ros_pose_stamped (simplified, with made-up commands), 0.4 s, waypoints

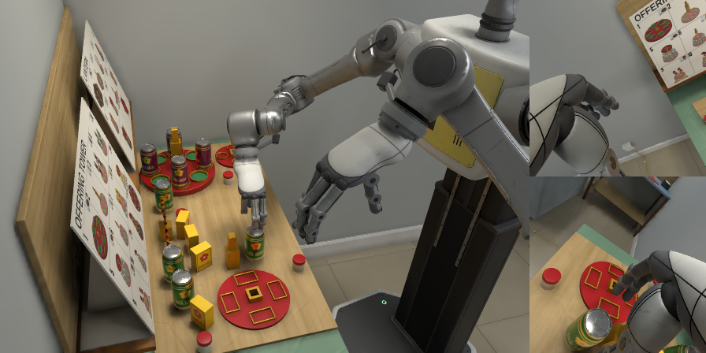R 503 -183 161, 1 -1 -100, 25 97 -1, 70, tips 12 8 134, 25 94 136, 7 94 135, -11 44 71. L 572 240 515, 0 0 -100, -100 0 0, 104, tips 9 10 133, 25 -112 135, 7 -113 135, -11 -113 131. Base. Camera 907 650 948, -37 -72 -59, -90 43 4
right_pose: {position: {x: 0.5034, y: -0.1832, z: 0.1608}, orientation: {x: 0.128, y: 0.992, z: -0.003, w: 0.006}}
right_gripper: {position: 0.0696}
right_thumb: {thumb_x: 0.0116, thumb_y: 0.0082, thumb_z: 0.1340}
right_index: {index_x: 0.0255, index_y: 0.0937, index_z: 0.1355}
right_middle: {middle_x: 0.0072, middle_y: 0.0944, middle_z: 0.1353}
right_ring: {ring_x: -0.0110, ring_y: 0.0437, ring_z: 0.0708}
left_pose: {position: {x: 0.5724, y: 0.2396, z: 0.5150}, orientation: {x: 0.707, y: -0.707, z: -0.001, w: 0.001}}
left_gripper: {position: 0.1037}
left_thumb: {thumb_x: 0.0088, thumb_y: 0.0099, thumb_z: 0.1331}
left_index: {index_x: 0.0249, index_y: -0.1125, index_z: 0.1348}
left_middle: {middle_x: 0.0065, middle_y: -0.1126, middle_z: 0.1353}
left_ring: {ring_x: -0.0114, ring_y: -0.1132, ring_z: 0.1313}
base: {forward: 0.0000, left: 0.0000, turn_left: 0.000}

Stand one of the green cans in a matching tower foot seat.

right_pose: {position: {x: 0.5005, y: -0.1749, z: 0.1336}, orientation: {x: 0.127, y: 0.992, z: 0.001, w: 0.004}}
right_gripper: {position: 0.0699}
right_thumb: {thumb_x: 0.0119, thumb_y: 0.0079, thumb_z: 0.1340}
right_index: {index_x: 0.0255, index_y: 0.0938, index_z: 0.1356}
right_middle: {middle_x: 0.0071, middle_y: 0.0940, middle_z: 0.1353}
right_ring: {ring_x: -0.0110, ring_y: 0.0437, ring_z: 0.0709}
left_pose: {position: {x: 0.5722, y: 0.2392, z: 0.5152}, orientation: {x: 0.707, y: -0.707, z: 0.000, w: 0.001}}
